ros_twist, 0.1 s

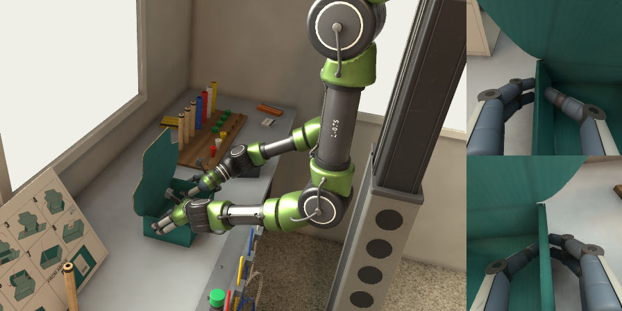R 496 -130 32, 79 -1 -61, 0 -100 1, 5, tips 0 -9 142, 12 13 145, -12 13 144. L 493 84 60, 75 -9 -65, -7 -100 6, 10, tips 0 8 139, 12 -19 144, -12 -19 143. Base. Camera 69 1041 920, 19 -84 -51, -96 -27 9

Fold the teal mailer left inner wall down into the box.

right_twist: {linear: {x: 0.000, y: 0.000, z: 0.000}, angular: {x: 0.00, y: 0.00, z: 0.00}}
right_gripper: {position: 0.000}
right_thumb: {thumb_x: 0.000, thumb_y: 0.000, thumb_z: 0.000}
right_index: {index_x: 0.000, index_y: 0.000, index_z: 0.000}
right_middle: {middle_x: 0.000, middle_y: 0.000, middle_z: 0.000}
left_twist: {linear: {x: 0.000, y: 0.009, z: -0.007}, angular: {x: 0.02, y: -0.22, z: 0.03}}
left_gripper: {position: 0.000}
left_thumb: {thumb_x: 0.000, thumb_y: 0.000, thumb_z: 0.000}
left_index: {index_x: 0.000, index_y: 0.000, index_z: 0.000}
left_middle: {middle_x: 0.000, middle_y: 0.000, middle_z: 0.000}
cmd_vel: {linear: {x: 0.000, y: 0.000}, angular: {z: 0.00}}
